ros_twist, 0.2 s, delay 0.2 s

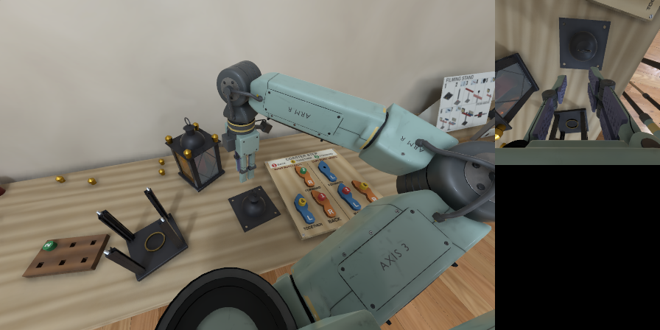R 571 -100 205, 0 0 -100, -97 -26 0, 34. Base. Camera 234 -22 571, 68 -19 -71, -27 -96 0

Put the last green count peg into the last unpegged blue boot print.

twist: {linear: {x: 0.037, y: 0.290, z: 0.049}, angular: {x: -0.01, y: -0.01, z: 0.55}}
gripper: {position: 0.034}
cmd_vel: {linear: {x: 0.000, y: 0.000}, angular: {z: 0.00}}
